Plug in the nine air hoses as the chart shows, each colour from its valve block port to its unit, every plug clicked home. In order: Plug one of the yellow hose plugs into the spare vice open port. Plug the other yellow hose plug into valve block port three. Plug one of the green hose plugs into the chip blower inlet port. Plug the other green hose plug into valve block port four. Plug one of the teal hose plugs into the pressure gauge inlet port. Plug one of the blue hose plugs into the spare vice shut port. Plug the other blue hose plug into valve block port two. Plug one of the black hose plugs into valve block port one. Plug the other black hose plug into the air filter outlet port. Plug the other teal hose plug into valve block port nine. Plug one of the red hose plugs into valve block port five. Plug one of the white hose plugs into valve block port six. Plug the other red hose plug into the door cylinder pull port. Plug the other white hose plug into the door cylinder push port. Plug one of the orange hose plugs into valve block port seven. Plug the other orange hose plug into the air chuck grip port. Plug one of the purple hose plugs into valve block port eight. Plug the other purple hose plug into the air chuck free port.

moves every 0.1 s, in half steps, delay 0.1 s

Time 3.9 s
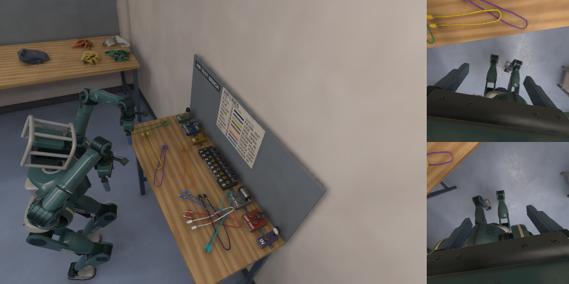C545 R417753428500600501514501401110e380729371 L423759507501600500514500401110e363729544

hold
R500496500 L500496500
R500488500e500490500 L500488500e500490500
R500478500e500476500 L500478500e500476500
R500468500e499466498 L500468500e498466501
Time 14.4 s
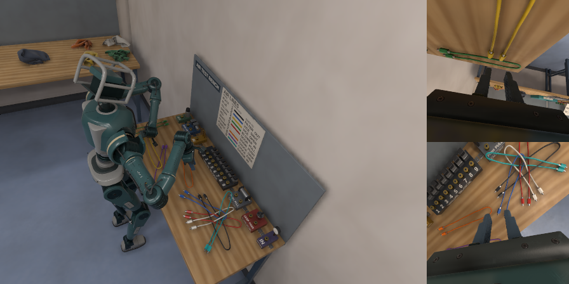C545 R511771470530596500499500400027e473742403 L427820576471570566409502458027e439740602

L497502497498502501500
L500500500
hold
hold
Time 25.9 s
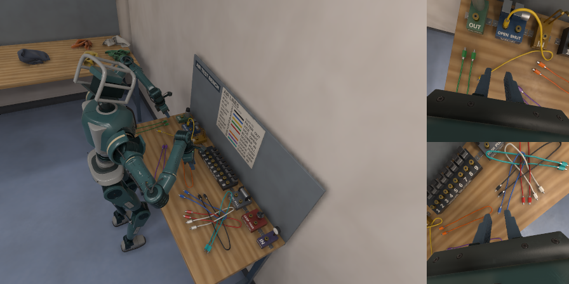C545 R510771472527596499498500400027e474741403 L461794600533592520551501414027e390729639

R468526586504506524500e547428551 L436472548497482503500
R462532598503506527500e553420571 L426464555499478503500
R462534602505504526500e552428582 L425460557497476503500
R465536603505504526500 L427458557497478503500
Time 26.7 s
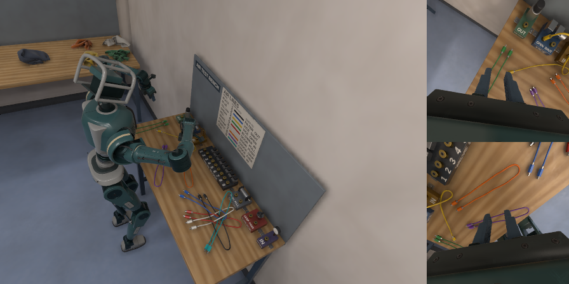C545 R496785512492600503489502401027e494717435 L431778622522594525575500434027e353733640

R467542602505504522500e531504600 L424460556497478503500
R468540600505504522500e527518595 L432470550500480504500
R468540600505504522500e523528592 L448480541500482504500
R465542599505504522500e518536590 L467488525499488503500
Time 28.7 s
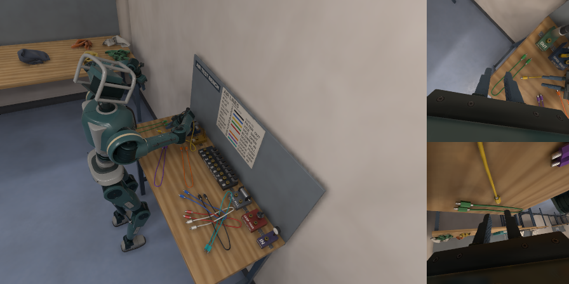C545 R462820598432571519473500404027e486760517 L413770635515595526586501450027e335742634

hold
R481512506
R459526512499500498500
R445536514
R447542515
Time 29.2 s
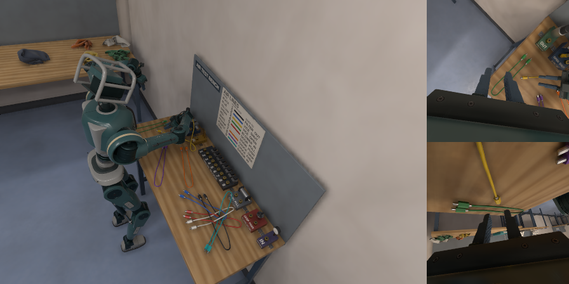C545 R457823599432571519474500404027e484762519 L413770635515595526586501450027e335742634

R456546513499500498500
R467548510
R483542505
R496532500
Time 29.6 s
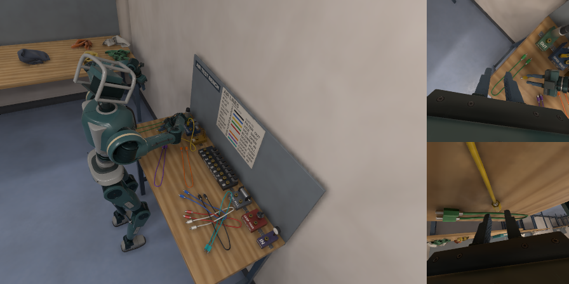C545 R448833602433572518474500404027e478767522 L413770635515595526586501450027e335742634

R502524499
R500518500
hold
R498512501499500498474
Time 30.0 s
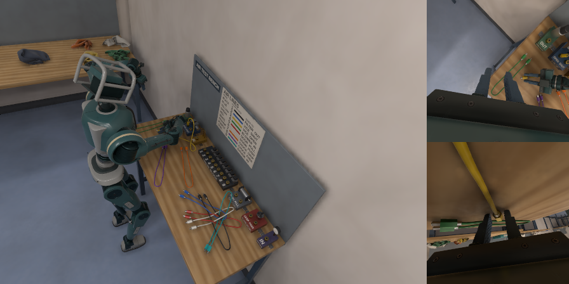C545 R448837602433572518474500404026e476770523 L413769635515595526586501450027e335742634

hold
hold
R497512499
hold
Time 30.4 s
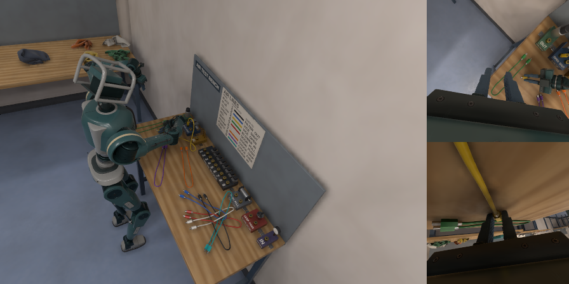C545 R448837602433572518474500404016e475770524 L413769635515595526586501450027e335742634

hold
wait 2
R500486500
R502458499498500496500e527462492
R512426488501496488500e549428483
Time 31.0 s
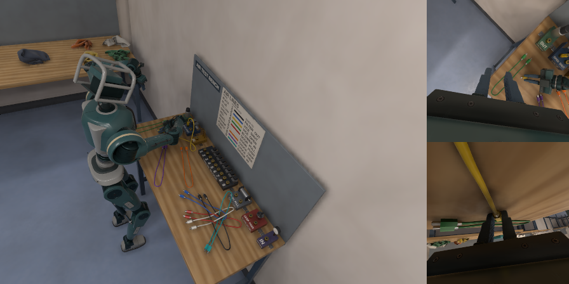C545 R448837602433572518474500404016e476770523 L413770635515595526586501450027e335742634

R522412471505490476500
R533410457505486467500
R538418448503484463500
R548426440504484461500
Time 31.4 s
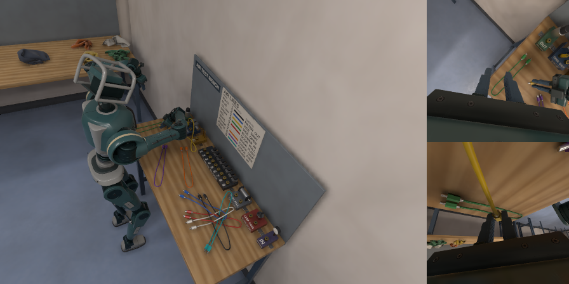C545 R452819597445582517480506402016e488751517 L413769635515595526586500450027e335743634

R551434433504484459500
R559442426504484459500
R562452422504482459500e511406441
R567462420504482459500e505412437
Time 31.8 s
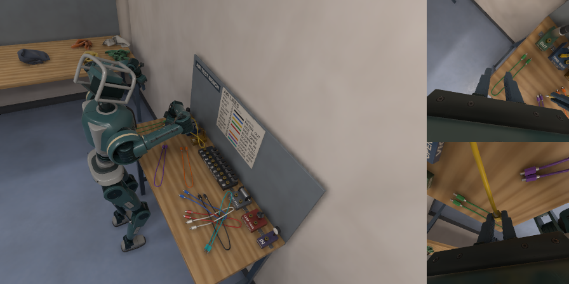C545 R463805583470594515494514401016e494728506 L413770635515595526586500450027e335743634

R571470418504484459500e501422434
R571478418504484461500e498434431
R575484417504484459500
R577488418504484459500
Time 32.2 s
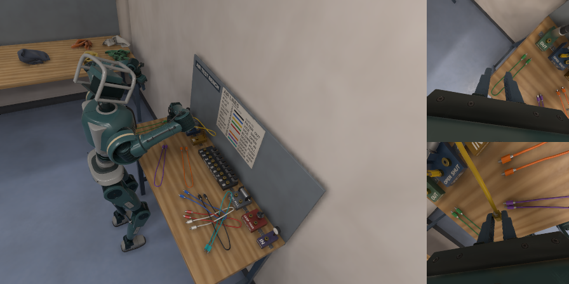C545 R477798565497599517511517402016e495711491 L413770635515595526586500450027e335743634

R579494421504484459500e501472429
R583500426504484459500e519506419
R587504431504486461500e530538410
R592510442504486461500e533560411
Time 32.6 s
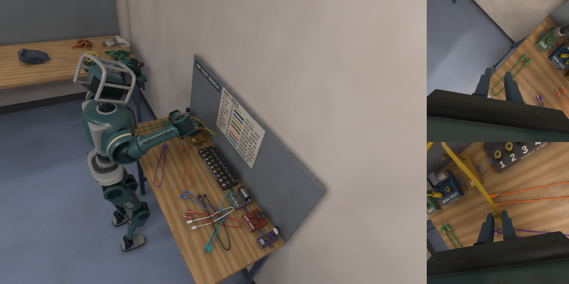C545 R494796548524595521528514405016e496706474 L413769635515595526586500450027e335742634

R598514454506484458500e529574417
R602520472506486458500e524576437
R604526489506486460500e519576454
R602532507504488465500e515562485
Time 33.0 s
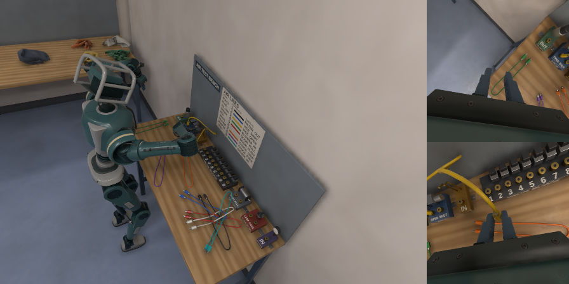C545 R514799538548583528542507409016e502720457 L413769635515595526586500450027e335743634

R594538520505490472500
R573534527503492483500
R550526524
R524512515
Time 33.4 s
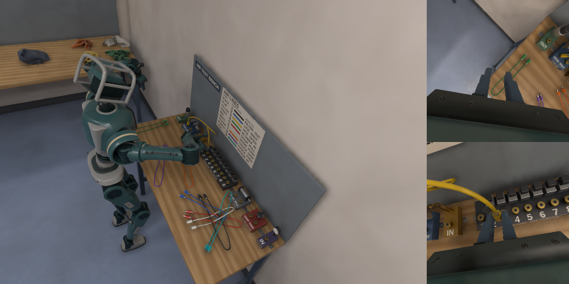C545 R534807540561571534549500413016e505731456 L413770635515595526586501450027e335742634

R507504506
hold
hold
R509514500e502516499
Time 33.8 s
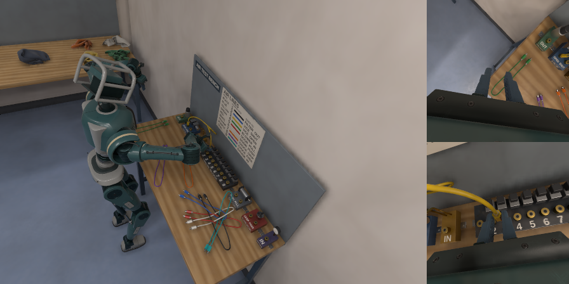C545 R537809542561571535550500413016e505733458 L413770635515595526586500450027e335742634

R515530500500502500500e504538500
R517542499
R513542499
R506536499
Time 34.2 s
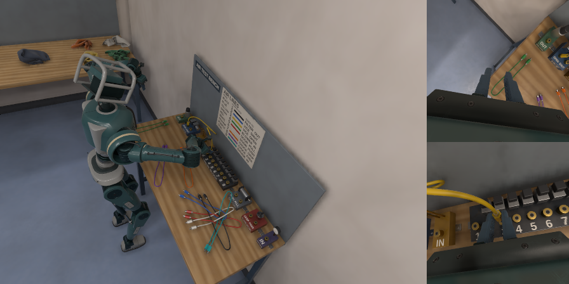C545 R540815542561571534549500413016e506738458 L413769635515595526586501450027e335742634

R502528499
R500516500
hold
hold
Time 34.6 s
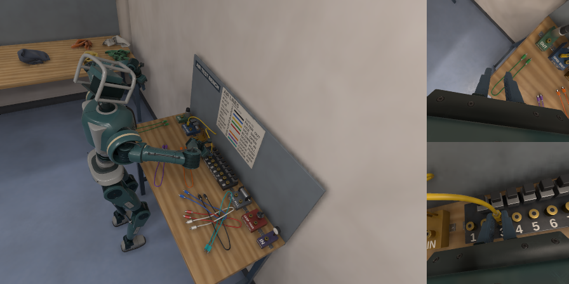C545 R541820542561571534549500413016e506742459 L413770635515595526586501450027e335742634

hold
R502504499
R501508497
R499510498
R500512500
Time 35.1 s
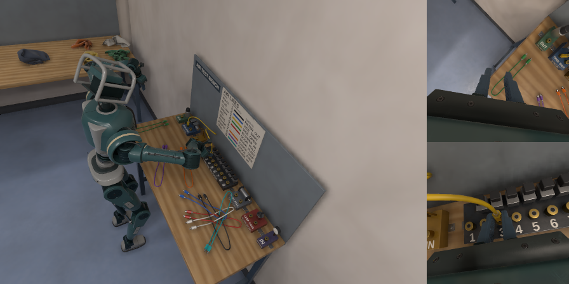C545 R541821541561571534549500413016e506743459 L413770635515595526586501450027e335742634

R500514500
R500514500
hold
hold
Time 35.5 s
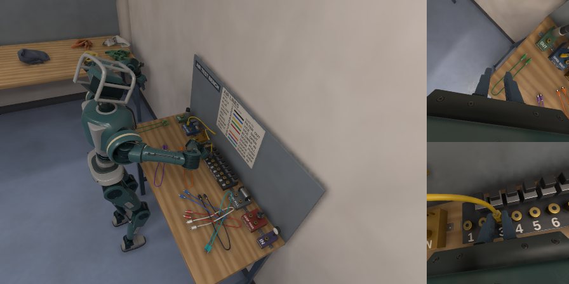C545 R541823541562571534549500413016e506744460 L413769635515595526586500450027e335742634

hold
R503516501
R503526501
R503532501
R503538501
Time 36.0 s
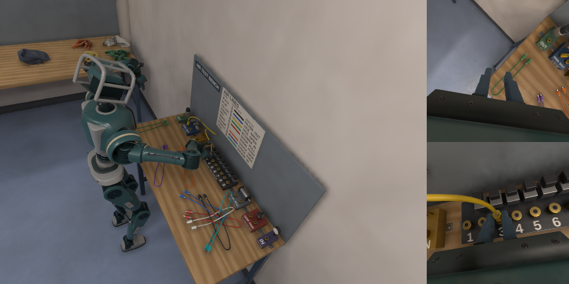C545 R541824541562570535549500413016e506745460 L412769635515595526586500450027e335742634

R503532501
hold
R503518501
R502506499
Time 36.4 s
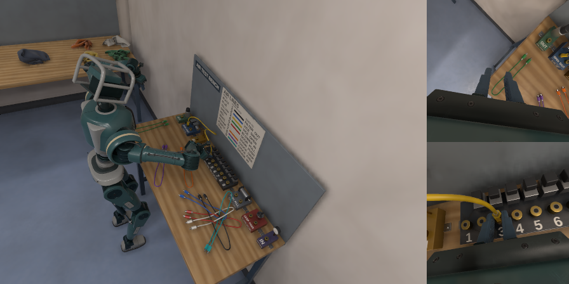C545 R541825541563569535549499413016e506746460 L412769635515595526586500450027e335742634

R502500499
R501498502
R501506502
R501512502
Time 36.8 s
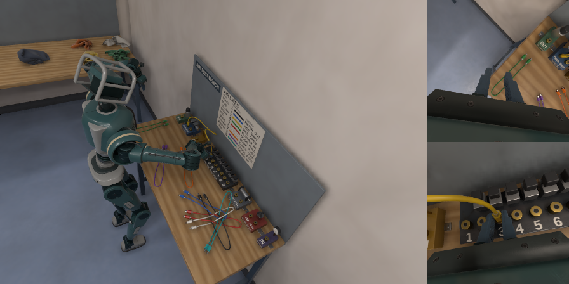C545 R541825541562571534549500413016e507745460 L413770635515595526586501450027e335743634

R500510500
R500506500
R500504500
hold
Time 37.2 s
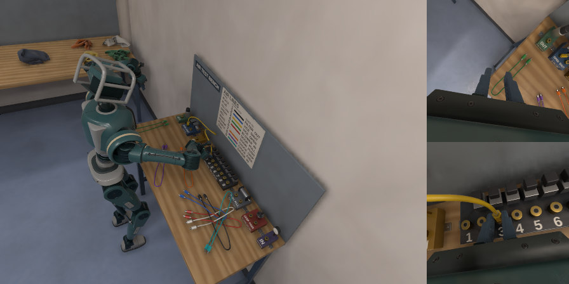C545 R541825541562570534549500413016e506746460 L413770635515595526586500450027e335742634

hold
R500504500501500502511
hold
hold
hold
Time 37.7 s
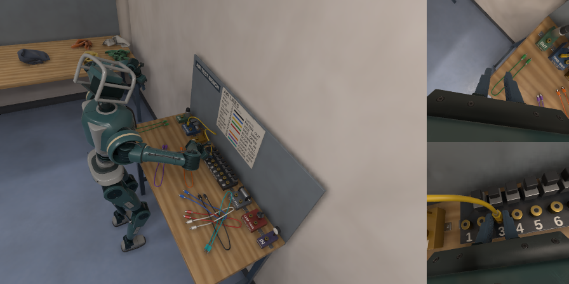C545 R541825541561571535549500413025e506746460 L413770635515595526586501450027e335742634

R491490495
R479472487
R461450476
R443434466498500501500e492454462
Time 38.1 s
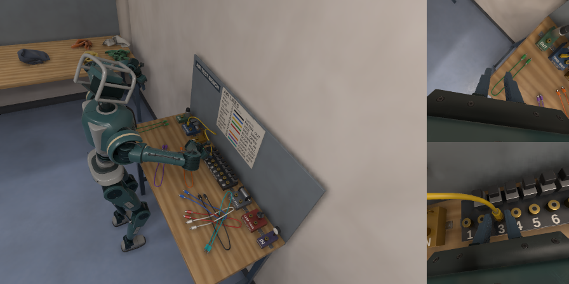C545 R539823540561571535549500413027e506744458 L413770635515595526586501450027e335742634

R430428461494500507500e488446459
R424432457487502519500
R421436454483500530500
R417438451480500533500
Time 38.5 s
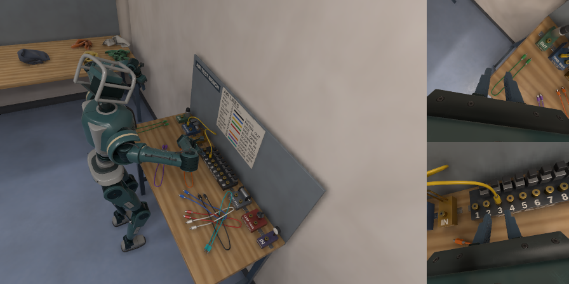C545 R524808532557576531548500412027e504734449 L413770635515595526586500450027e335743634

R423446455481500532500
R439462466484500527500
R460478478488500518500
R483492490
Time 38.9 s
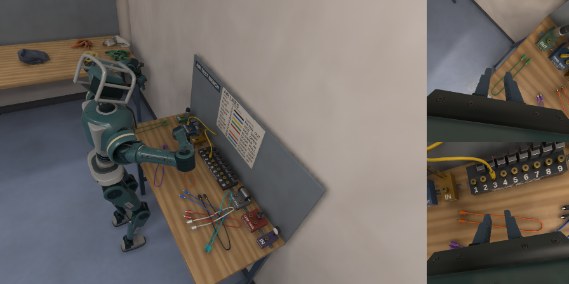C545 R508797523538590521549500413027e500725442 L413770635515595526586500450027e335743635

R497500497499500503500
R500500500
hold
B500499500
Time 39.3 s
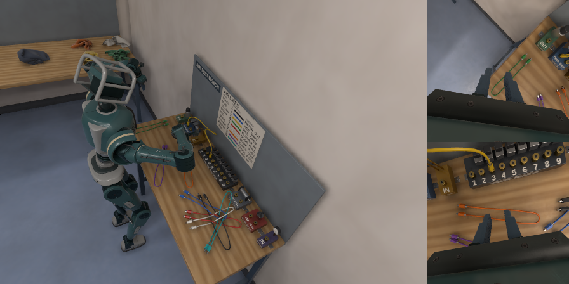C545 R506796522534592519549500413027e499724441 L413770635515595526586501450027e335743635

B499497500
B498493500
B497489500
B496486500
